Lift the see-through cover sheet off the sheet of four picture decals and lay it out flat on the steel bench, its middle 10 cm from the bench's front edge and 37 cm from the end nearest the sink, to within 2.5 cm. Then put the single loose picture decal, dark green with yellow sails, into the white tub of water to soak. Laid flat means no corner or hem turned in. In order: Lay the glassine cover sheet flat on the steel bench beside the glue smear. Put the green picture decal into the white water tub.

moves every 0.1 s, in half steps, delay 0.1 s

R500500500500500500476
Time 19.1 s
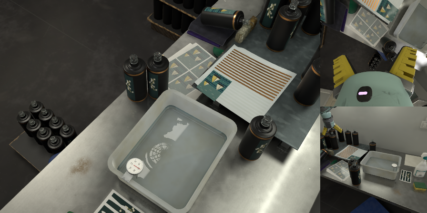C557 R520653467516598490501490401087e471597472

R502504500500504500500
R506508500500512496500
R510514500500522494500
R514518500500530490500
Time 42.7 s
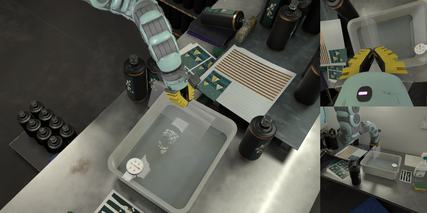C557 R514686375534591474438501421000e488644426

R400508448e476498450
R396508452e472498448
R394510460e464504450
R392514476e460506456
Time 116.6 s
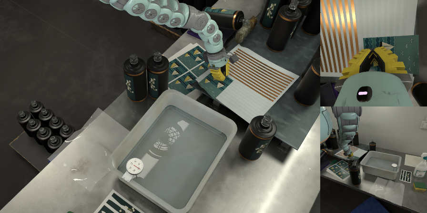C557 R562734440533591474438500421000e511664448

hold
Re492512498
hold
hold
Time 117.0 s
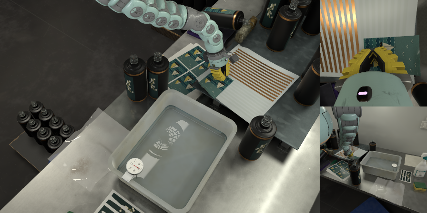C557 R562735440533591474439499421000e509666448

R502496500e494506500
Re492510500
hold
hold
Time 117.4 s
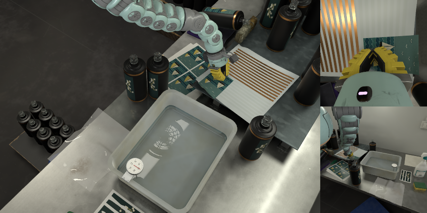C557 R562734440533591474439500421000e508668448

R500502498500500500500e496510498
Re494512500
hold
hold
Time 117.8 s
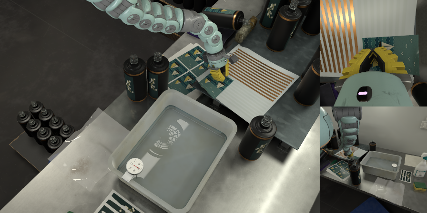C557 R562734440534590474439500421000e508669448

hold
Re496508500
hold
hold
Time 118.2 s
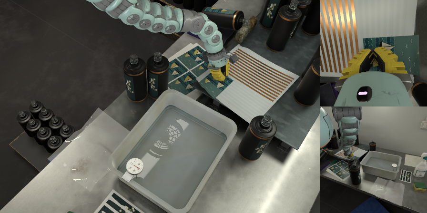C557 R562735440533591474439500421000e507670448

hold
hold
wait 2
R500504500
R500510498
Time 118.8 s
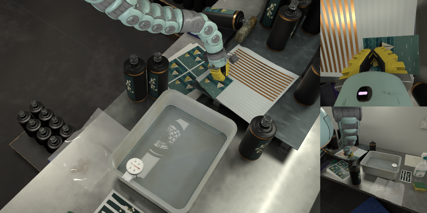C557 R562735440533591474439500421000e508670448

R500512498
R500512498
R498500500
hold
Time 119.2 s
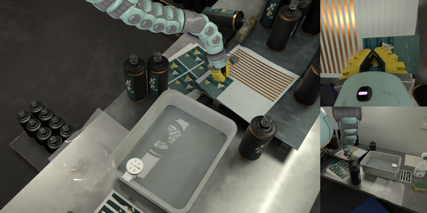C557 R563736440534590474439500421000e508670447

hold
hold
hold
hold
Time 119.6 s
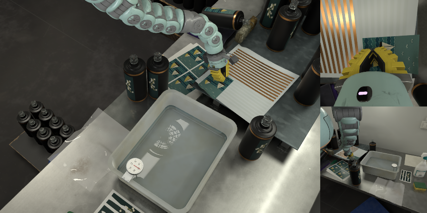C557 R562735440533591474439500421000e508670447

R498502500
R500504500
hold
R498504500
hold
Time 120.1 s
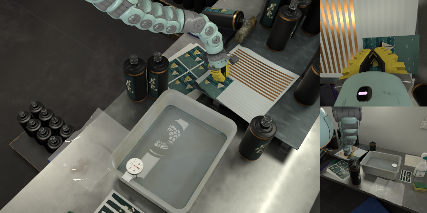C557 R562736440534590474439500421000e508670448

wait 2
R496504498
R492504494
R490504492
R488506490
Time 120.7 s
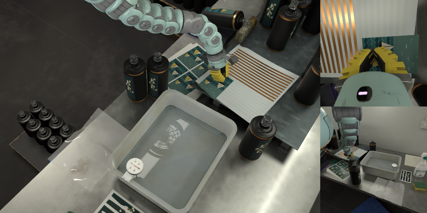C557 R562735439534590474439500421000e507671447

R488506490
R486506488
R484506486
R486506486
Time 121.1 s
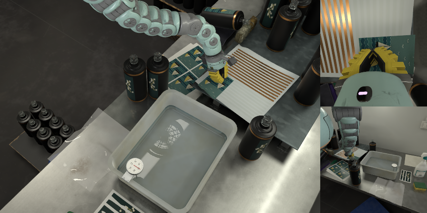C557 R560735438534590475439501421000e505673446

R484508482
R486506486
R488506492
R488506492
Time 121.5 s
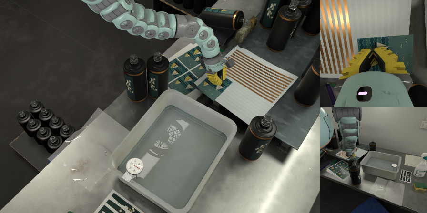C557 R558735435534590474439500421000e502674445

R490506492
R492506496
hold
hold
